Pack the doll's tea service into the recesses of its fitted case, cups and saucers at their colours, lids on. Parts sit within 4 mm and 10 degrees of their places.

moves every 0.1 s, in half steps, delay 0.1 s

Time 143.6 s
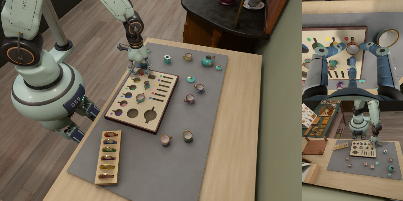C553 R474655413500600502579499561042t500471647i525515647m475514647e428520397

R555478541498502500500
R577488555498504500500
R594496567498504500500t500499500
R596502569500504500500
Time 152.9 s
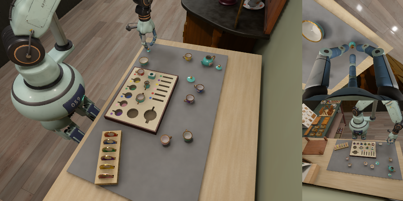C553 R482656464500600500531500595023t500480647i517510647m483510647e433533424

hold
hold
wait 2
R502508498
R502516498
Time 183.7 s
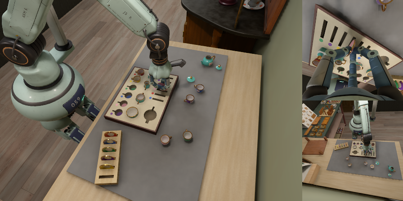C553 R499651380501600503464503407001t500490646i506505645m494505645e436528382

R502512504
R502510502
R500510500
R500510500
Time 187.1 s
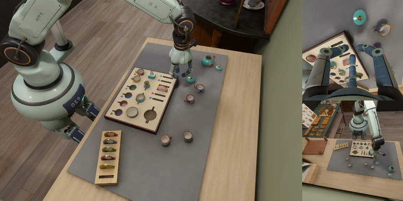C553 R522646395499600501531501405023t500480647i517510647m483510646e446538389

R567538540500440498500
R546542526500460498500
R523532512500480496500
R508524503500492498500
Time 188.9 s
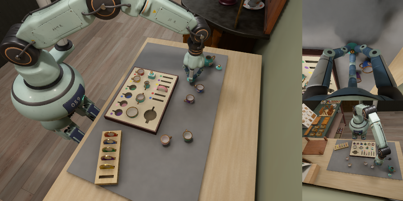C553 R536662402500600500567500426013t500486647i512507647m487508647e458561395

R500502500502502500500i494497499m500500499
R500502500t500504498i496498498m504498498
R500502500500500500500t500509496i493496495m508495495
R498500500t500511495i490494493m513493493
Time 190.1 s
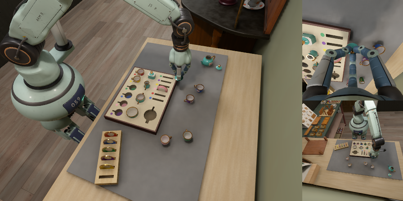C553 R517647392501600500577499436007t500489647i508505647m489507647e444536389

R387484444500474502500i489494493
R387496444500472502500
R390504446500474502500
R402510453500478502500
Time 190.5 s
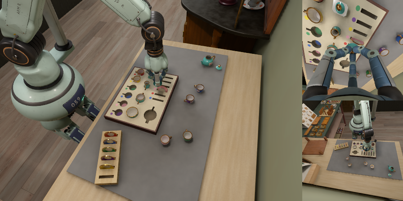C553 R492643380501600501588499453006t500489647i508504646m489507647e428521383

R425520463500482502500
R452528476500488502500
R475528488
R490522495500498502500i490495494m511492493
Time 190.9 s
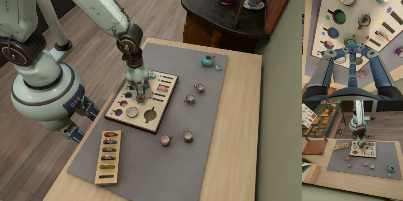C553 R475647372501600501594499466006t500489647i508504646m489507647e422517380

R498514500
hold
hold
hold
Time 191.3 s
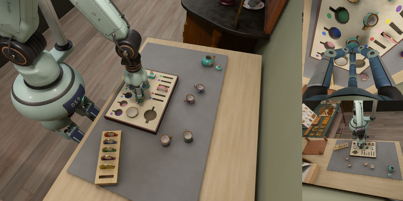C553 R474650372500600501594500466006t500489647i508504646m489507647e423518379

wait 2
R502500502
R504504504
R504506504
R502508502
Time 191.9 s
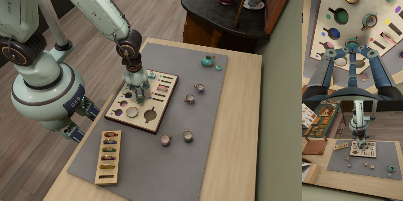C553 R475651372500600501594500466006t500489647i508504646m489507647e424518379

R500508502
R500508500
R500508500m511491493
R500508500
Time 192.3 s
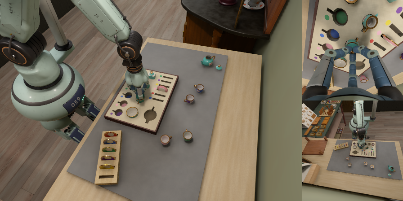C553 R475652372500600501594500466006t500489647i508504646m489507647e425519379

R500508500
R500506500
hold
R500502500
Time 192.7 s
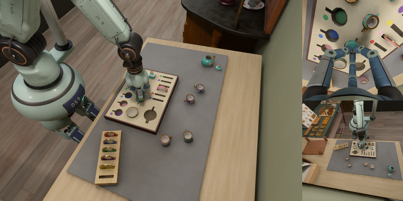C553 R475654372500600501594500466006t500489647i508504646m489506646e426520379

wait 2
Rt500505498i495498498m506496497
Rt500501500i499500500m501500500
Rt500498500i502501500m498501500
Rt500496500i503502500m496502500
Rt500495499i506504499m495503499
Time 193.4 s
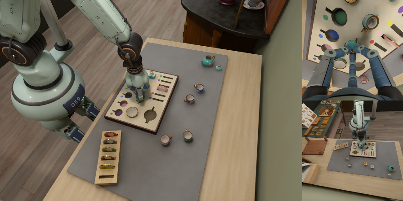C553 R475654373500600501594500466009t500487647i509505647m488507647e426520379

Ri507504500m495503500
hold
Ri502501500m500500501
R500494500m502499500
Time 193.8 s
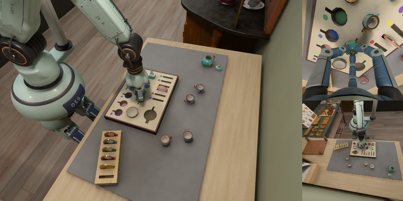C553 R475654372500600501594500466021t500483646i515509646m483510646e426520379

R500484500i499500500
R506474501500496500500
R516468499500490500500
R536472497500476500500t500487500i511506500m489506500
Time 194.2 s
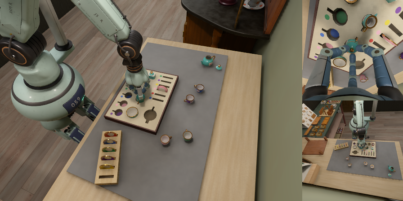C553 R475651372500600501595500468020t500482646i515509646m484509646e424518380

R567480494500456500500t500485500i513507500m488507500
R593492492500440500500
R609498492500428500500m495503500
R617500492500422498500t500499500
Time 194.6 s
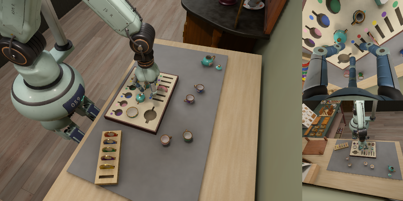C553 R489646371500600501600500497044t500469646i526515646m474515646e429522379

R619502493500420498500
R617506492500420498500
R609514494500426498500
R591524494500440498500
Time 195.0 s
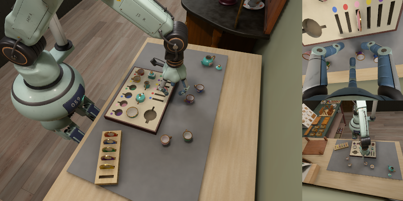C553 R514646370499600500584501554048t500468646i528516646m472516646e443536379

R567532494500456498500
R538532497500474498500
R516528499500488498500
R504518498
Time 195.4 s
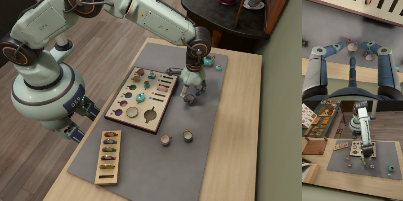C553 R528652369499600500562501578048t500468646i528516646m472516646e453551378

R500508498500500498500
R500502500
hold
hold
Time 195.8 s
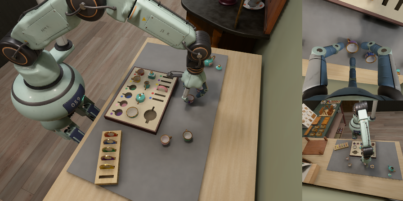C553 R530655369500600500560500580048t500468646i528516646m472516646e454552378

hold
R500506500500490500500
R500512500498480500500
R500516500498482500500
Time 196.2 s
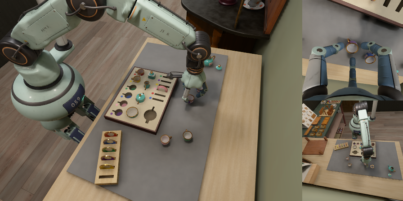C553 R530656369500600500555500583048t500468646i528516646m472516646e454552378

R500516500t500505500i496498500m504498500
R500512500500498500500
R500508500t500505500i496498500m504498500
R500504500t500505500i496498500m504498500
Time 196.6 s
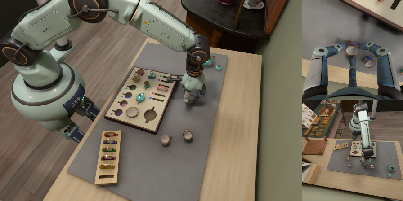C553 R530658369500600499550501586042t500471646i525515646m475515646e454554378

Rt500505500i496498500m504498500
Rt500505500i496498500m504497500
Rt500502500i496498500m504497500
Rt500502499i497498499m503498499
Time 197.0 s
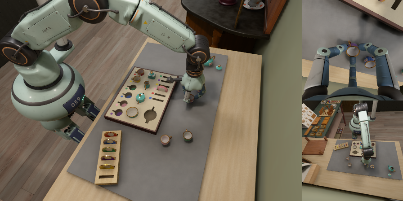C553 R530659369500600499550501586033t500477647i522513647m479513647e455554378

Rt500506497i493496496m508496496
R500498500t500510496i488493494m512493494
R494490497t500510496m512493494
R482478496500504500500
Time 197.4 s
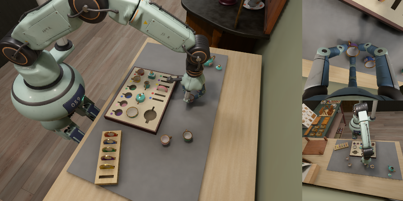C553 R530659369500600499550501586030t500477646i520512646m480512646e455554378

R459462492500512500500
R431452488500518500500
R405452483500524500500
R387458480500530500500
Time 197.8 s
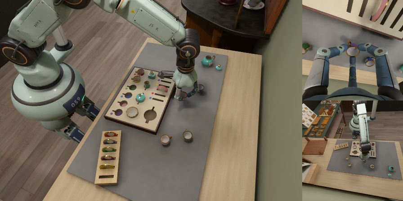C553 R518650366501600499559500581030t500478646i521512646m480512646e448543378

R380476477500532502500
R378490477502532502500
R379498479502532502500
R379500479500532502500
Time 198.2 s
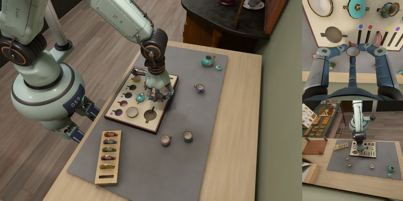C553 R492646362501600500576499565030t500478646i521512646m480512646e432525376

R377500479500532502500
R379500479500532502500
R387502480500530502500
R395504481500526502500
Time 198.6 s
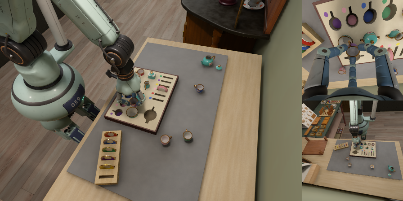C553 R466646357501600500589499545030t500478646i521512646m480512646e418515375

R421512485500520504500
R449520491500514502500
R474522496500508502500
R492518497
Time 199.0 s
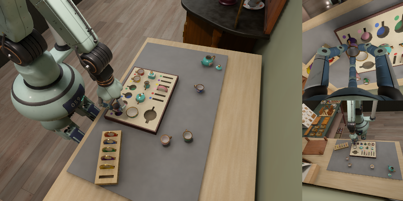C553 R451649354501600500595499533030t500478646i521512646m480512646e411512374

R500510500
hold
hold
hold
hold
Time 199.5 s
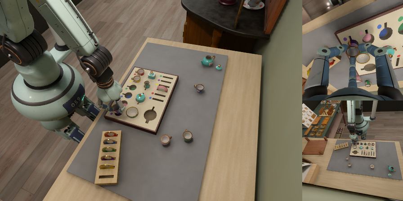C553 R450651354500600500595500531030t500478646i521512646m480512646e412513373

R500502500
R500506500500502500500
R502510502
R502510502
R500508500
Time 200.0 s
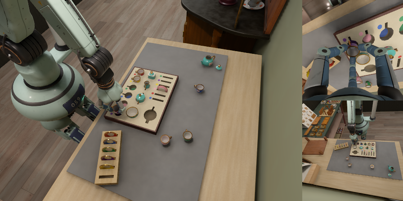C553 R450653355500600500595500531030t500478646i521512646m480512646e414513372

R500510500
R500510500
R500510500
R500510500
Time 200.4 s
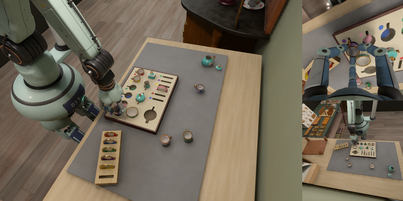C553 R450655354500600500595500531030t500478646i521512646m480512646e415514372

R500510500
R500510500
R500510500
R500508500
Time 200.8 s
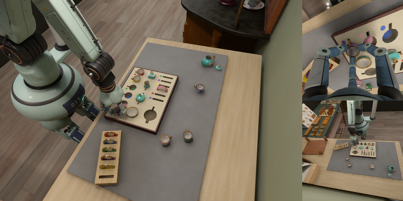C553 R450657355500600500595500531030t500478646i521512646m480512646e417516371

hold
hold
hold
Rt500505498i495496498m506497498
Rt500501500i499500500m501500500
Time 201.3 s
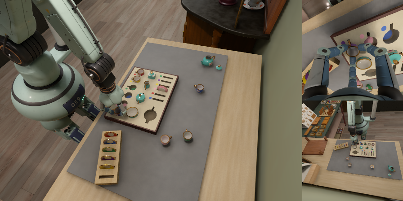C553 R450658355500600500595500531030t500478646i521512646m480512646e418516370

Rt500498500i502501500m498501500
Rt500496500i503502500m496502500
hold
Rt500497500
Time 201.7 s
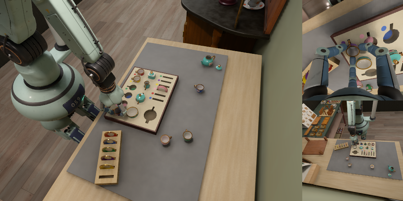C553 R450658354500600500595500531037t500474646i523513646m477514646e418516370

Rt500498500
Rt500498500i501501500m499500500
R500494500
R500484500
R499470494500496500500
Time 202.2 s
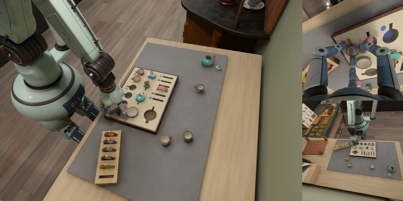C553 R451657354500600500595500531041t500471646i525514646m475514646e417516370

R497458484500490500500
R497454462500476500500t500510500i491495500m508495500
R494456431500456500500t500503499i496498499m504498499
R492468405500440502500t500503500i497498500m503498500
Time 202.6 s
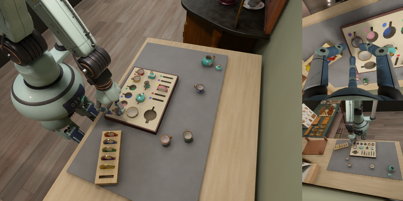C553 R450648348500600500590500543033t500476646i521513647m479512647e411512372

R492484389498428502500t500504500i496498500m504498500
R491498381498422502500t500503501i497498501m503498501
R489502375496420502500t500504500i497498500m503498500
R491502379496422502500t500503499i496497498m505497498
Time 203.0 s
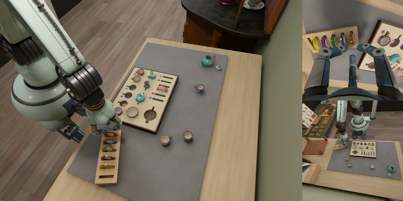C553 R448644324499600499555501583025t500479647i518510647m482510647e409513364

R490504385496424500500t500501500i499500500m501500500
R492510407496438500500t500503499i496497498m505497498
R494516431496456500500t500506497i492495496m508495496
R498518460496474500500t500500501i501500501m499501501
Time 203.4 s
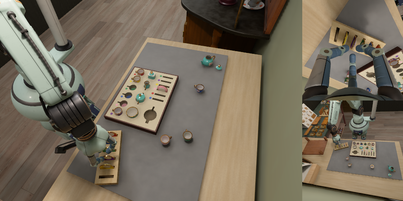C553 R446646301500600497508503600017t500482646i514508645m486508645e411519352

R499516484498488500500
R500510496i505503503
Rt500499500
hold
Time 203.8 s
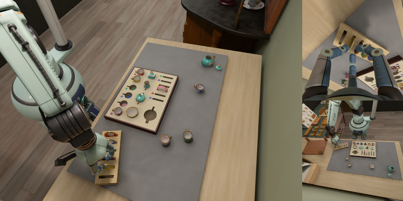C553 R446648298501600496499504600020t500482647i515509646m485509646e412522348

Rm499500500
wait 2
R502506500498498500500
R502514498
R502522500500498502500
R502526500
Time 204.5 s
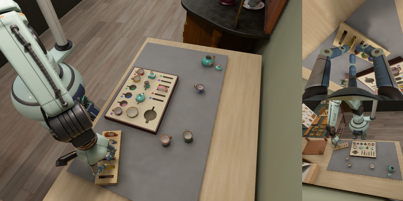C553 R446650297501600495499505600021t500482646i516509647m484509647e412523348

R500524500
R500520500t500505500i495498500m505498500
R500514500
Rt500505500i495497500m505497500
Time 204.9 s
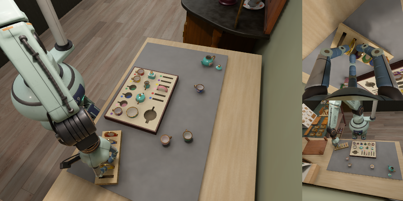C553 R446655297500600495498505600019t500483646i515509647m485509647e415525346

R500502500t500505500i495497500m505497500
Rt500505500i495497500m505497500
Rt500501500i495497500m505497500
Rt500503498i495496497m505497497
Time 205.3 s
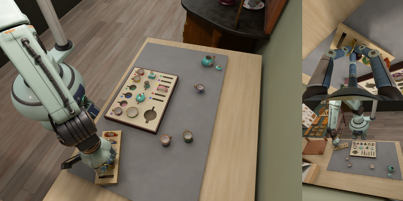C553 R446656297500600495498505600007t500489647i510506648m490506647e415526345

Rt500508495i491494493m509494493
Rt500512493i488492491m511492491
Rt500511494i490492492m509492493
R500492500i490492493m509492494
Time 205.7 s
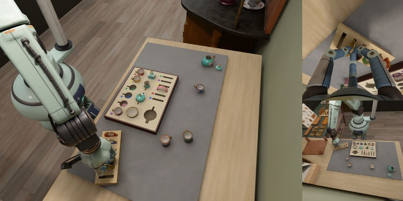C553 R446656297500600495498505600002t500489646i507505646m494505646e415526345

R500484500t500510495
R500474500
R500464500
R500456500t500511495i491491494
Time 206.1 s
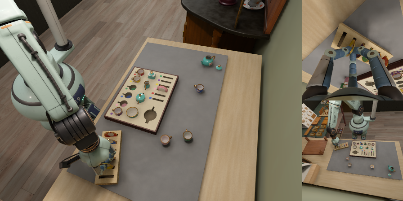C553 R446653297500600495498505600001t500490646i506505645m494505645e414524347

R504454504500504500500
R511456517500520500500
R519462532500536500500i491491493m508491494
R532472551500558500500
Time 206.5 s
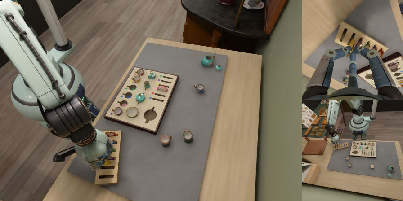C553 R447643299500600495505505600001t500490646i506504646m494505645e410519352

R542480568502576500500
R549490579502588500500
R549498581502594500500
R551500583502598500500
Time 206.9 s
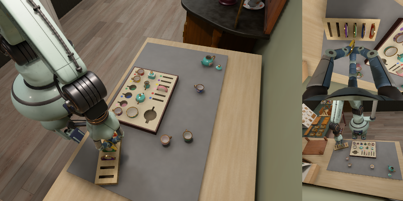C553 R454638310498600496547505588001t500490646i506504646m494504645e412516360

R553500585502598498500i492490493m507491494
R553500585500598498500
R551500583500596498500
R553500583500598498500
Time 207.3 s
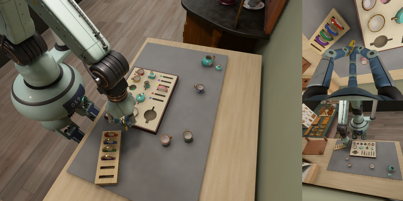C553 R467638331497600498596504527001t500489646i506504646m494504645e416516366

R551500581500596498500
R551500583500596498500t500512494i493491494
R551500583500596498500
R551502583500598498500
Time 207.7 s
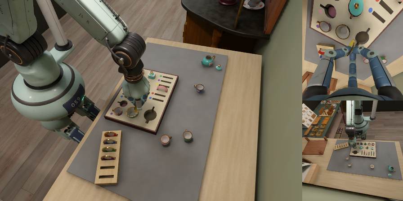C553 R478638349498600500590502457001t500489646i506504646m494504645e420517372

R551502583500596498500m506491495
R551500583500594498500
R551500583498596498500
R549502581498596498500
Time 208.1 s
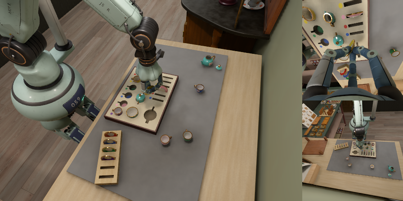C553 R489638368499600501540501408001t500489646i506504646m493504645e425519379

R547504577498588498500
R537514562500572500500t500512493i494490494m505491495
R526526545500552500500
R516534524500530498500
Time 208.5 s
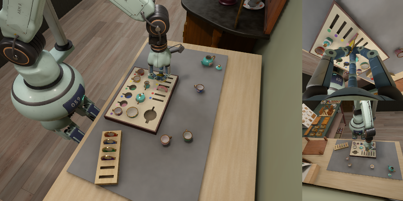C553 R499640384500600499477499403001t500489646i506504646m493504645e431523385

R505538509500512498500
R500534502
R500524500
R500512498i495490495
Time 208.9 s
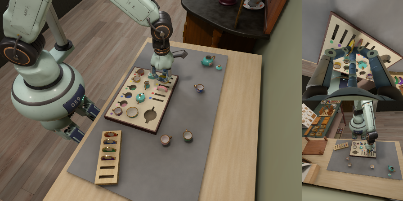C553 R501647387500600499463499407001t500489646i506504645m493504645e436527387

hold
R500500500
hold
hold
hold
